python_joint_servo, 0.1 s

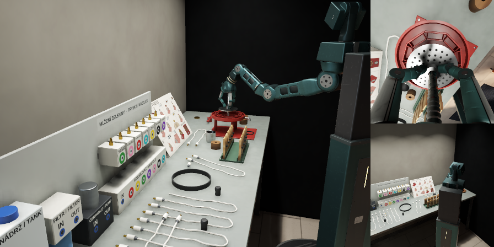R joints -19 65 56 17 -85 156, 666 234 180, 1 -1 -100, -69 -73 0, 27, tips 0 -22 152, 19 11 152, -19 11 152. Torso joints 629. Base. Camera -1046 1123 637, 90 -32 -29, -33 -94 -1
arm.servo_j([-0.332, 1.142, 0.984, 0.296, -1.486, 2.729])
arm.gripper.move(0.027)
arm.move_thumb(0.000, -0.022, 0.152)
arm.move_index(0.019, 0.011, 0.152)
arm.move_middle(-0.019, 0.011, 0.152)
torso.move(0.629)
base.move(0.000, 0.000, 0.000)

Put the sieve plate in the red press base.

arm.servo_j([-0.332, 1.136, 0.989, 0.295, -1.485, 2.730])
arm.gripper.move(0.014)
arm.move_thumb(0.000, -0.020, 0.151)
arm.move_index(0.017, 0.010, 0.151)
arm.move_middle(-0.017, 0.009, 0.151)
